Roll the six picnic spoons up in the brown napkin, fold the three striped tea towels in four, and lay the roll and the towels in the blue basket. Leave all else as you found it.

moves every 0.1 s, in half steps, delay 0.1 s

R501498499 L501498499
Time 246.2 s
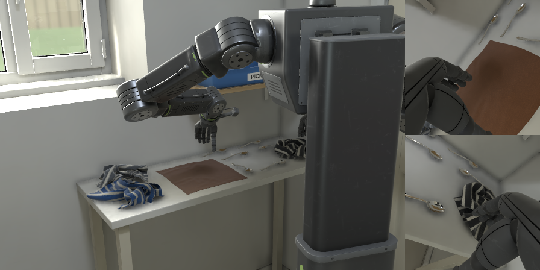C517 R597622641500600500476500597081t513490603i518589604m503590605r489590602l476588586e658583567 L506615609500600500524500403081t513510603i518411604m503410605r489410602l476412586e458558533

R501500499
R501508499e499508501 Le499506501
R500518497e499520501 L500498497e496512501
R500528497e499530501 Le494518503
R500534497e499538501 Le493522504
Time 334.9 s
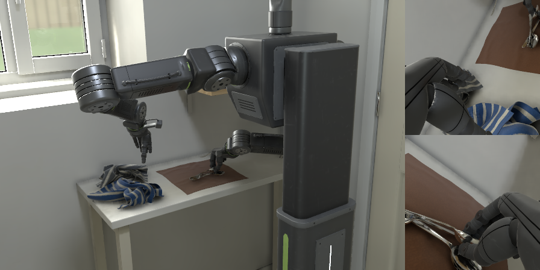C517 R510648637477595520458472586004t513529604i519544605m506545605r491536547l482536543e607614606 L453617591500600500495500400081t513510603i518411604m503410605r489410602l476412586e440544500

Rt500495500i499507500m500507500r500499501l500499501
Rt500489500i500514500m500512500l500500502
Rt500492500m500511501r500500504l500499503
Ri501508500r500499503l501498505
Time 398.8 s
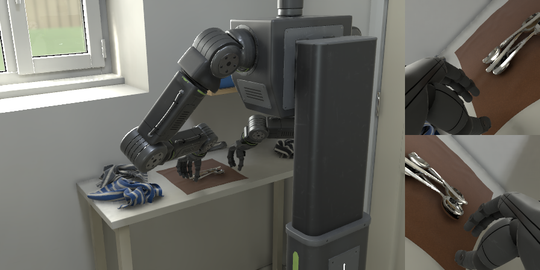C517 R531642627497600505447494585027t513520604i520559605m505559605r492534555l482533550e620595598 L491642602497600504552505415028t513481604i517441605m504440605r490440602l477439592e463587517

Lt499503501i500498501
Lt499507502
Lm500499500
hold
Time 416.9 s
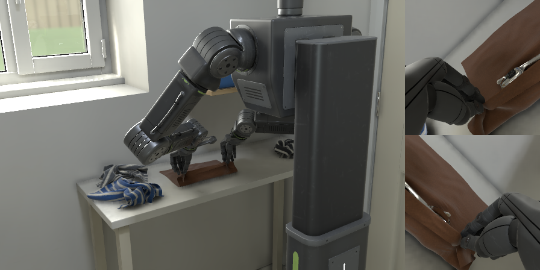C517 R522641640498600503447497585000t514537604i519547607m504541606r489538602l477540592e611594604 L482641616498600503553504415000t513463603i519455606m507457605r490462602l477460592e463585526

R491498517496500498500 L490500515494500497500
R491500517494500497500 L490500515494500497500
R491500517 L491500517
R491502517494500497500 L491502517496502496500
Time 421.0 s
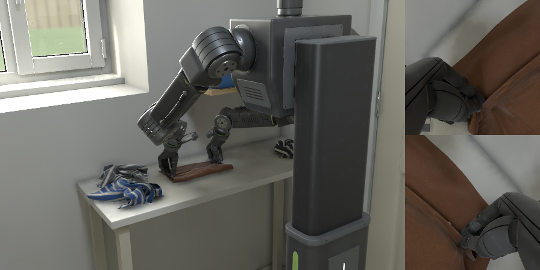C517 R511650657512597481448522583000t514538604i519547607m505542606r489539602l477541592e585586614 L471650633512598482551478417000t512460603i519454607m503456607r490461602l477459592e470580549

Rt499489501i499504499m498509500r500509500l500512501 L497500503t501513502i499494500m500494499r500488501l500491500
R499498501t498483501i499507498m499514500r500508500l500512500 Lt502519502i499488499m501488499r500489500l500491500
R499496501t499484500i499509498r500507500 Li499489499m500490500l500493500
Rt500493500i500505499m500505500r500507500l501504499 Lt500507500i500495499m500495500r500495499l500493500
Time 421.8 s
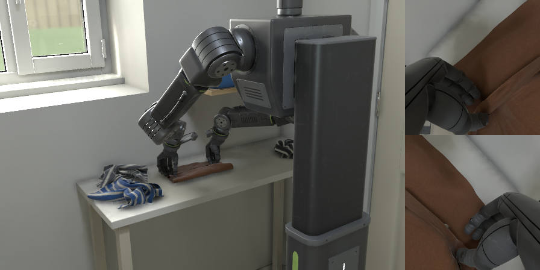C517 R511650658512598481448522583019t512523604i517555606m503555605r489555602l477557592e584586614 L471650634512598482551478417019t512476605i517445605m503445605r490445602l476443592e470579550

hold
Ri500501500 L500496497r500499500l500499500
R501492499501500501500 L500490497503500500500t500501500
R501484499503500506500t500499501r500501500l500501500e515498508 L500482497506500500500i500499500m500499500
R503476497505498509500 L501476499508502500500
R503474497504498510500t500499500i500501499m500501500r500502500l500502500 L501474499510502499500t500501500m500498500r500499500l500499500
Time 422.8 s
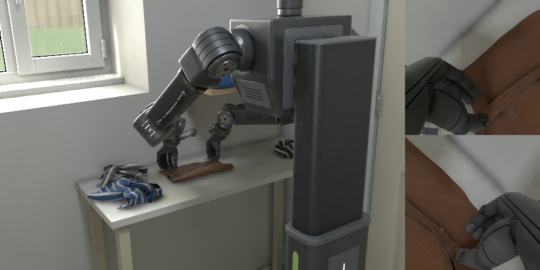C517 R511645658505599484446516583022t512522604i518557605m503556605r489557602l477559592e590586615 L471645634512599488550484415022t512478605i517443605m503443605r489443602l476441592e467580546

R498490486501494510500t500495500i500505500m500505500r500504500l500505500 L516490496511506497500t501504500i500496500m500495500r500496500l500495500e490498487
R496494484501494510500t500498500i500502500m500502500r500502500l500502500 L518492496510506496500t501502500i500498500m500498500r500498500l500498500
R495494483500494511500t500494500i500506500m500506500r500506500l500505500 L521494496510506496500t500506500i500494500m500494500r500494500l501494500
R495496483501494513500t501498500i500502500m500502500r500502500l500502500 L521496496510506496500t500502500i500498500m500499500r500498500l501498500
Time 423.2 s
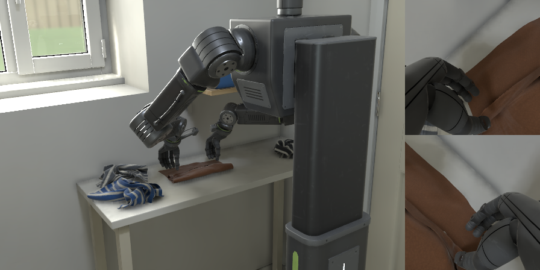C517 R510643657500599486442511581031t512518605i518561605m503561605r489561602l477563592e593587614 L473643634513599494548489413030t513482605i517439605m503439605r489439602l476437592e465579543

R496494482501494513500t501493500i500507500m500507500r500506500l500507500 L521496496510506496500t500507500i500493500m500494500r500494500l500494500
R496496482503494511500t500498500i500502500m500502500r500501500l500502500 L521496496511506495500t500502500i500499500m500499500r500499500l500499500
R496496482501494510500t500493500i500506500m500507500r500507500l500506500 L521496496511506495500t500507500i500494500m500493500r500494500l500494500
R495496483501494510500t500498500i500501500m500502500r500502500l500501500 L521496496511506495500t500502500i500499500m500498500r500498500l500499500
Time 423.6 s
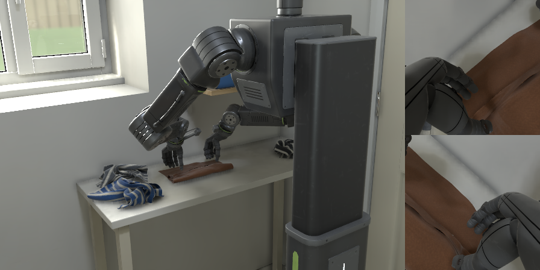C517 R509643654493599486439507579041t513513605i518566605m503566605r489566602l477569592e596588613 L477643634515599500544493411040t513487605i517434605m503434605r489434602l477432592e465581541

R493496481500494511500t500493500i500506500m500506500r500507500l500506500 L521494496510506496500t500507500i500493500m500493500r500493500l500494500
R493496481501494513500t500498500i500502500m500501500r500502500l500501500 L521496496510506496500t500502500i500498500m500499500r500498500l500499500
R495496480501494513500t500493500i500507500m500506500r500507500l501506499 L521496496510506496500t500507500i500493500m500494500r500494500l501496499
R496496482503494511500t500498500i500502500m500502500r500502500l501501500 L521496496510508496500t500503500i500498500m500498500r500498500l500499499
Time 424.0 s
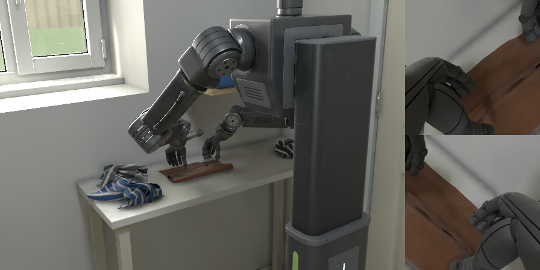C517 R507642651487598486436502576051t513507605i518571605m503571605r489572602l476574592e598589612 L480642634518598505541498409050t512492605i518429605m503429605r489428602l476426592e465582538

R496496482503494511500t500493500i500507500m501507500r500507500l500506498 L521496496511506497500t500507500i500493500m500492500r500493500l499492497
R496496482501494510500t500497500i500503500m501503500r500502500 L521496496511506497500t500503500i500497500m500497500r500497500l499494498
R495496483500494511500t500492500i500507500m500508500r500507500l500507497 L521496496511506495500t500508500i500493500m500492500r500492500l499490496
R495496483500494511500t500493500i500507500m500507500r500507500l500506497 L520494498510506496500t500507500i500493500m500493500r500493500
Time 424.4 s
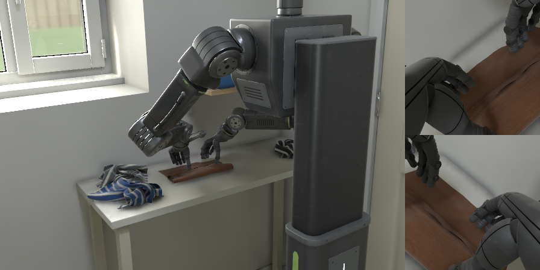C517 R506642648481597487433497574062t513502605i518577605m504577605r489578603l477578591e601590610 L484642634520597511537503407062t512498605i518423605m503423605r489423602l477425592e465583536

R496496487 L514496498507504496500l499492497
R499496493501498504500i500502500
R500498497
hold
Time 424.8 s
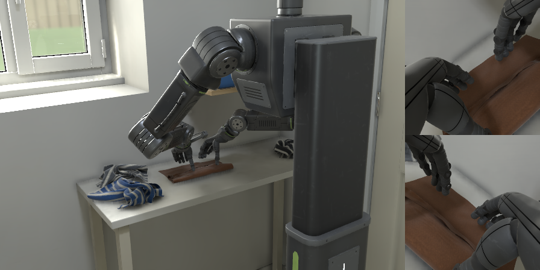C517 R505641646477596486431494572076t512495605i518584605m503583605r489584603l477581589e602591609 L486641634522596515535506406076t512505605i518416605m503416605r489416602l477418589e465584534

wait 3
R501500499 L501500499
R501506499 L501506499
R501510499500498500500 L501510499
R501512499 L501514499501502501500
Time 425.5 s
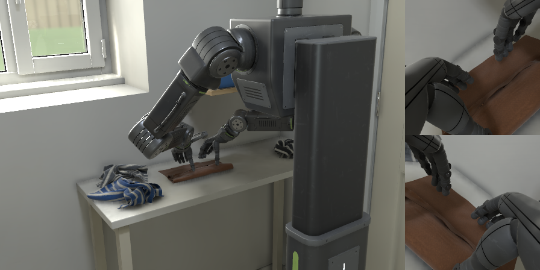C517 R505642646477596487431493572076t512495605i518584605m503583605r489584603l477581589e602591609 L486641634522596515535506406076t512505605i518416605m503416605r489416602l476417588e465584534

R500512497 L501514499
R500512497 L501514499
R501512499 L501512499
R501512499 L501512499
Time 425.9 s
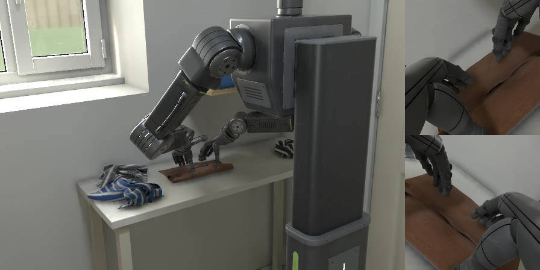C517 R505644646477596486431493572076t512495605i518584605m503583605r489584603l477582589e601591609 L487644634522596515534507406076t512505605i518416605m503416605r489416602l476417588e466585534

R501512499 L501512499
R501514499 L501514499
R501514499 L501512499
R501512499 L501512499
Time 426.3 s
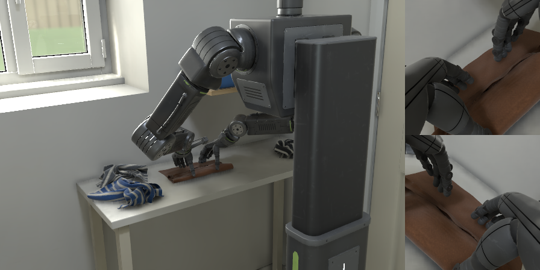C517 R505647646477596486431493572076t512495605i518584605m503583605r489584603l477582589e601592608 L487646634522596515534507406076t512505605i518416605m503416605r489416602l476417588e467586535

R501510499 L501512499
R501510499 L501512499
R501510499 L500510497
R500508497 L500508497
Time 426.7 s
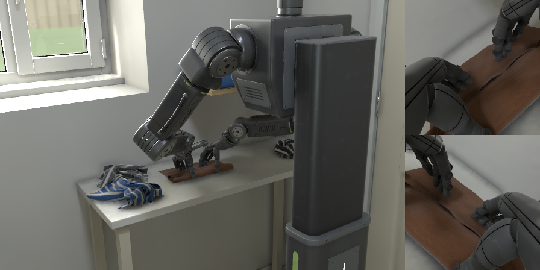C517 R505649646477596486431493572076t512495605i518584605m503583605r489584603l477582589e600592608 L487649634522596515534507406076t512505605i518416605m503416605r489416602l476417588e468586535

R500508497 L500508497
hold
R501502499
hold
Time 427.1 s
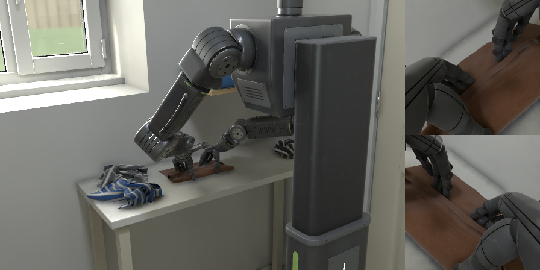C517 R505650646477596486431493572076t513495605i518584605m503583605r489584603l477583589e600592608 L487650634522596515534507406076t512505605i518416605m503416605r489416602l476417588e469587535

hold
Rt500502500i500499500r500497500l500499500 Lt500499500i500501500r500502500l500501501
R502498496t500504501i500497501m500498500r500494500l500497502 L503498497t500496501i500503501m500501500r500505500l500504502
R503498494t500501500i500498500r500499500l500499501 L503498494t500499500i500502500m500502500r500502500l500502501
R504498493t500503500i500496500m500495500r500497500l499499501 L504498493t500497500i500504500m500505500r500504500l501503501
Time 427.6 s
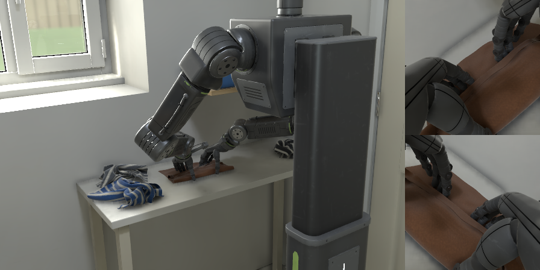C517 R505650646477596486431493572073t513497605i518582606m503583605r489580603l477580590e600592608 L487650634522596515534507406073t512503605i518418606m503417605r489419602l476419589e469587535

R504500493t500502499 L504498493t500498499
R504500493t500502499i500497499m500495500r500496500l500498501 L504498493499500499500i500503500m500505500r500504500l500503501
R504498493t500503500i500497500r500497500 L504498493t500497500i500503500m500504500
R504498493499500499500t500505500i500496500m500496500r500496500l500497501 Lt500496500i500503500m500505500r500504500l500503501
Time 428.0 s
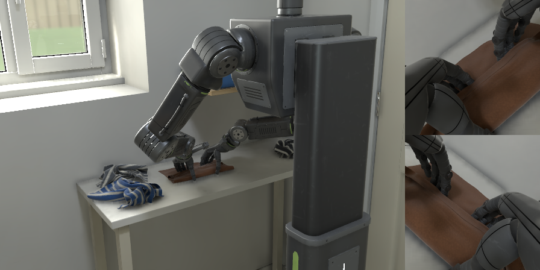C517 R506651645477596487431493572065t513499604i518577605m504577605r489578603l477579590e600592607 L487650633522596515534507406066t512501605i518422606m503422605r489423602l477422590e469587535

Rt500504500i500498500m500499500r500494500l500495501 L503498494t500495500i500503500
R503498494t500509500i500496500m500498500l500495501 L504498493i500503500m500504500r500504500l500503501
R504498493t500514500i500492500m500496500r500494500l500496500 Lt500496500i500503500
Rt500516499i500491500m500494500r500499500l500497500 L506498495t500496500i500503500m500504500r500504500l500504500
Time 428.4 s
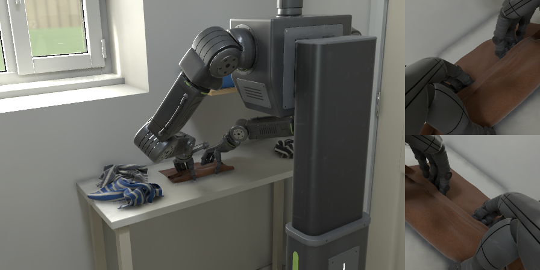C517 R506650644477596486430494572055t513506605i518573605m504575605r489573603l477573592e601593607 L488650632523596515534506406057t512496605i517425606m503427605r489427602l477425591e469587534

R504500493t500514499i500491500m500493500r500498500l500496500 L506498495499500499500t500496500i500503500l500503500
R506500495t500512498i500490499m500492499r500498500l500493500 L504498493t500496500i500504500m500504500r500504500l500504500
R506498495t500508498m500492499l500492500 L504500493t500496500
R506498495t500504499r500499500l500493500 L504500493t500496500i500504500m500504500r500504500l500503500
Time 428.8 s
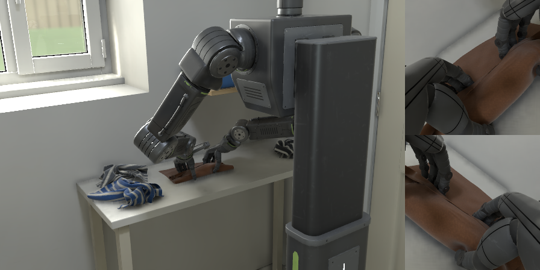C517 R507651643477596486431494572031t514521604i518562605m504567605r489570603l477566592e602593606 L488650632523596514534506406049t513492605i517429606m503431605r489431602l477430592e469587533

R504498493t499499500i500499500m500497500r500499500l500498500 L504498493t500496500i500504500
Rt499493501i500503500m500500501r500498500l500503500 L503498494t500498500i500501500m500501500r500504500l500504500
Rt499490502i500506501m500502501r500497500l500505500 Lt501492499i500504499m500503499r500505500l500505500
Rt499492501r500497500 Lt501486498i500507499m500505499
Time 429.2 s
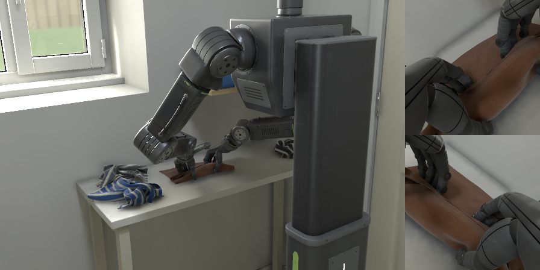C517 R507650642477596486431494572031t513519604i518562605m504564605r489569603l477564592e602593606 L489650631523596514534505406043t513488605i517432606m503434605r489435602l477433592e469587533

Lt501484497i500508499m500506499r500504500l500503500
Rt500498500l500501500 Lt500492499r500504500l500504500
Lt500498500m500504500r500505500l500505500
Lt500506501i500499500m500501500
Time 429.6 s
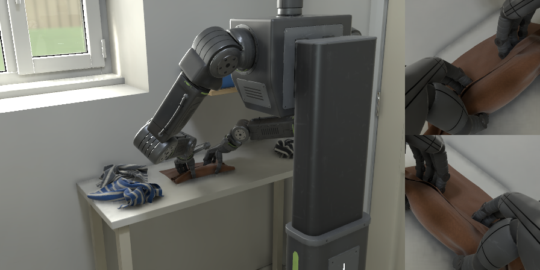C517 R507650642477596486430494572040t512513605i518566606m504565606r489566603l476567592e603593606 L489650631523596514534505406027t513478603i518438605m503439605r489440602l477439592e469587533

Lt500504501i500499501m500501501r500503500l500503500
Lr500502500l500502500
Lm500501500
Li500501500r500501500l500501500
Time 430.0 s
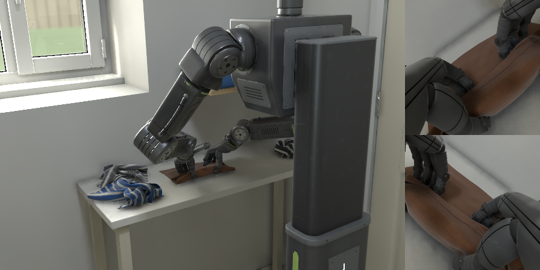C517 R507650642477596486430494572040t512513605i518566606m504565606r489566603l476567592e603593606 L489650631523596514534505406031t513482604i518437606m503440606r489444602l477442592e469587533

R502498496497500500500t500502500i500499500m500499500r500497500l500498500 L503498497t500499500m500502500r500501500l500501500
Rr500498500l500499500 Lt500501500m501500500r500498500l500499500
Rt500503500i500497500m500498500r500497500l500498500 L503498494497500500500m500498500r500495500l500495500
R502498496t500506499i500497499m500498499r500494500l501494500 Lt500502500i500499500m500497500r500493500l500493500
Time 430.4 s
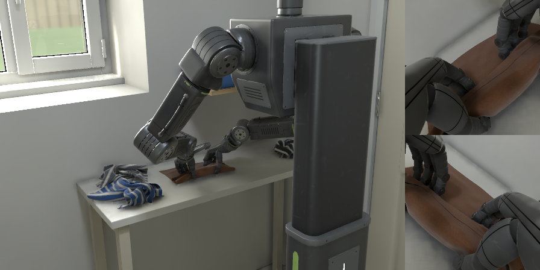C517 R507650642478596485430495572038t513514605i518565606m504564606r489565603l476566592e603593606 L489650631523596514534505406031t513482604i518438606m504441605r489444602l476442592e469587532

R503498494499500499500t501512498i500494499m500497499 L503498494t500499500i500501500m500499500r500496500l500495500
Rt501516497i500492499m500495499r501497499l500495500 Lt500499500r500498500
R503498494t500509499i500495500m500497500r501497499l500497500 L503500494499500499500r500502500l500502500
R502498496499500499500t499502500i500498500m500498500l500499500 L503500494t500493499i500504499m500502499r500506500l500506500
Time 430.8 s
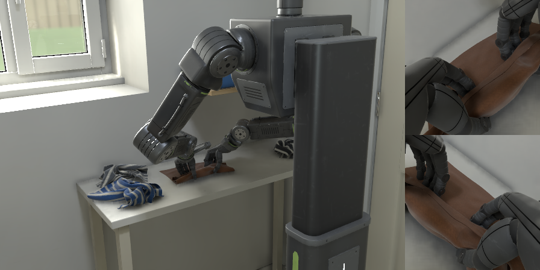C517 R508650641478596484430496572022t514525603i518558605m504560605r489560602l477561592e603593606 L489650630523596513534504406032t513483604i518438606m504439605r489439602l476437592e468587532

R502498496i500499500m500498500r500499500 Lt500491499i500505499
Rt499500500 L502498496
Lm500501500r500502500l501502500
Rm500499500 Li500504499m500502500l501502500
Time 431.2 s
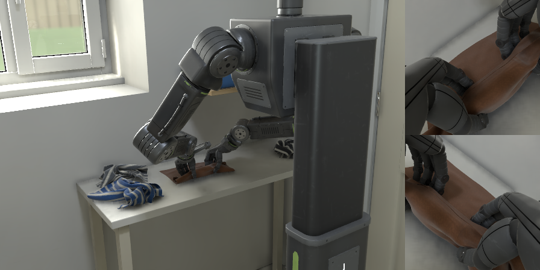C517 R508650641479596484430497572021t513524604i518557605m504558605r490559602l477560592e603593606 L490650629524596512534503406024t512477604i518441605m504441604r489444602l476442592e468587532

Lt501499500i500503500r500502500l500502500
Rt499500500 Ll500502500
Rt500499500 Lr500502500
Ri500501500 Lm500501501l500502500
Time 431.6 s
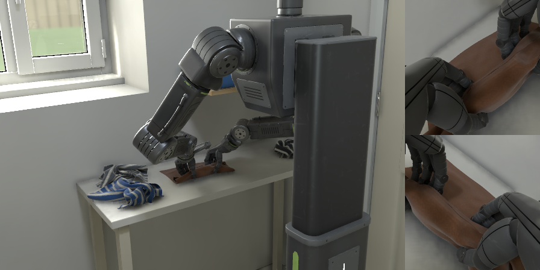C517 R508650641479596484430497572021t513523604i518556605m504557605r490559602l477561592e603593606 L490650629524596512534503406022t513477604i518442605m504442604r489446602l477445592e468587532

hold
Rt500499500 Lt500501500i500501500r500501500
Rt500504499i500498500m500499500 Lt500496499i500503499m500502499l500501500
Rt500505499r500499500 Lt501493498i500505499r500501500
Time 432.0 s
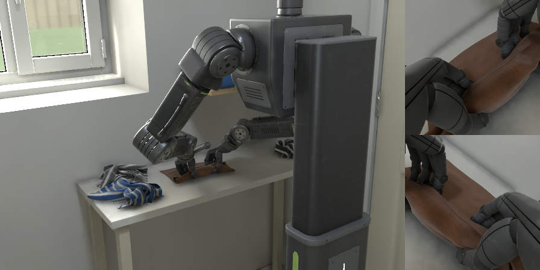C517 R508650641479596484430497572023t513522604i518557605m504557605r490559602l477560592e603593606 L490650629524596512534503406022t513477604i518443605m504443605r489448602l477446592e468587532

hold
Lt501495499i500503499
Rt500504500i500498500m500499500
hold
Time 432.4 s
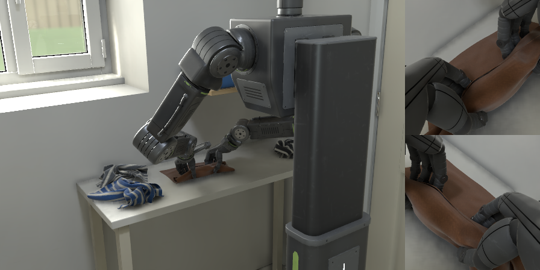C517 R508650641479596483430497572019t513524604i518556605m504556604r490559602l477561592e603593606 L490650629524596512534503406018t513475604i518443605m504445604r490448602l477447592e468587532

hold
Rt500504499i500498499m500499500 Lt500495499i500504500
Rt500505499i500497499m500498500
Lm500501500
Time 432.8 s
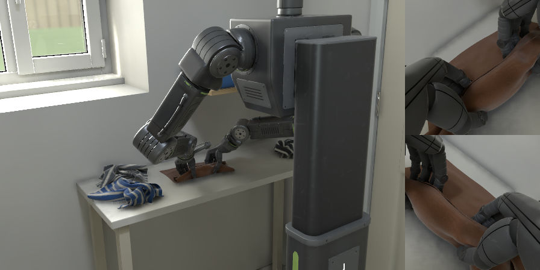C517 R508650641479596484430497572017t513525604i518555605m504555604r490559602l477561592e603593606 L490650629524596512534503406017t513474604i518444605m504445604r490448602l477447592e468587532

Ri500498500r500499500 Lt501495499i500505499r500501500l500501500
R501498499499500501500 Lt501494499m500502500
R503496497494500497500t500505499i500497500 L503498497494500497500
R504494493487500493500m500499500r500499500 L503498494486500491500t501494499i499505499r500501500l500501500
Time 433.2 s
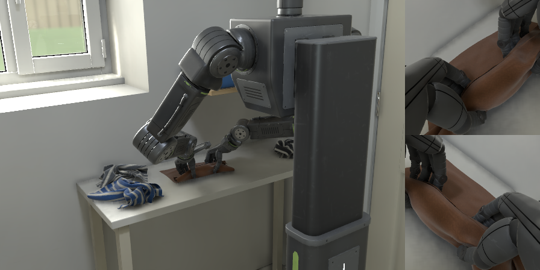C517 R508650641479596483430497572015t513526604i518554605m504554604r490558602l477561592e603593606 L490650629524596512534503406013t513472603i518446605m504446604r490449602l477448592e468587532

R506494492481500488500t500505498i500497499 L504496493481500488500t501495499i499505499m500502500r500502500
R506494492476500487500t500505499i500497499m500498500 L506494492476500487500t501496499l500502500e482478528
R506494492476500487500r500499500 L506494492475500485500t501496499i500504499m500502500r500502500
R505492490476500487500t500505499 L506494492475500485500t501496499m500502500l500502500
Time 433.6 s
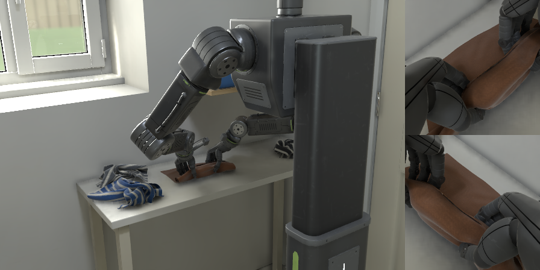C517 R509650640485595472431510571010t513530603i518552604m504552604r490557602l477561592e602592609 L490650628531595501534490406006t513468603i517449604m504448604r490451602l477449592e466585535

R505492490476500487500t501506498i500496499m500499500r500499500 L506494492476500484500t500496499r500501500
R505492490475500485500t501508498i500495499m500498500r500499500 L507494490476500484500t500496499i500503500r500501500
R506494492476500484500t501508497i500494499m500498499r500498500 L506492492476500487500t501496499m500501500r500501500l500501500
R507494490476498484500t501509497m500498499l500499500 L505494490476500487500t501500500i500501500r500502500
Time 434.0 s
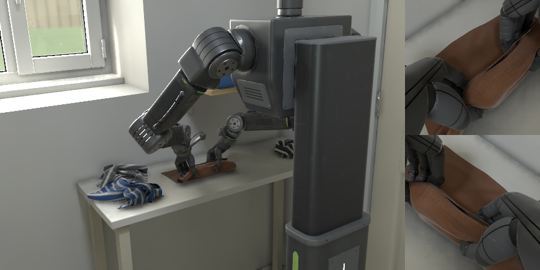C517 R510649638493591459432526569006t513532603i518551604m504551605r490556602l477560592e599590612 L492649626540591488533474409002t513465602i517451604m504450604r490452602l476451592e465582539

R506494492476498484500t501509497i500494498m500497499 L506494492476500487500l500502500
R505494490475500485500r500498500 L506496489475500485500i500501499r500502500
R505496490476500487500i499494498l500499500 L506496489475500485500i500501500
R507496490476500487500 L506496492476500484500t500499500
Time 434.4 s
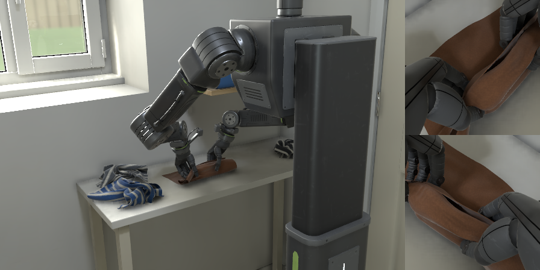C517 R511648636502584446435542564004t513533603i518550604m504550604r490554602l477560592e594588614 L493648624547585475530458414002t513466602i517452604m504450604r490454602l476453592e465581543

R506496492476500487500r500498500 L507496490476500484500
R506496492476500484500t501509497l500499500 L507498490475500485500
R505496490476500484500e464476517 L507496490476500487500i500501500m500501500
R506496489476500484500i500494499r500498499e465472522 L505496490476500487500
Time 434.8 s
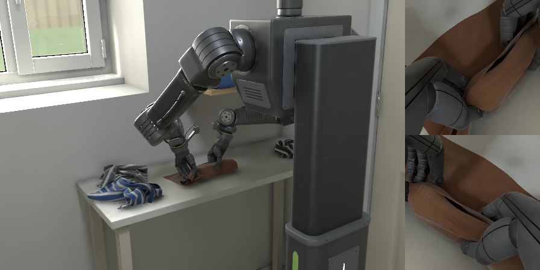C517 R512648634509575434440556557004t513533603i517550604m504549604r490552602l476559592e589586615 L494648623555575463525443421002t513466603i517452605m504451604r490455602l476453592e467579548

R506496492482500490500l501499500e473476520 L506498492482500490500
Ri500493498m500497499 L503498494489500494500t500499500l501501500
R503498497496500498500t501510496 Li500501500r500501500
hold
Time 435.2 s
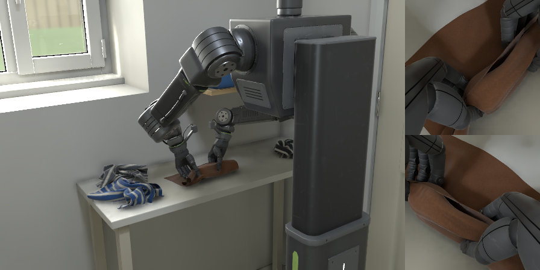C517 R513647633513568427443565551003t513533603i517549605m504549604r490551601l477558592e585582618 L495647622559568456521435427001t513466603i517452605m504451604r490455602l477453592e470578552

R500498497 Lt500499500
Li500502499m500501500
hold
Lt500498499l500501500
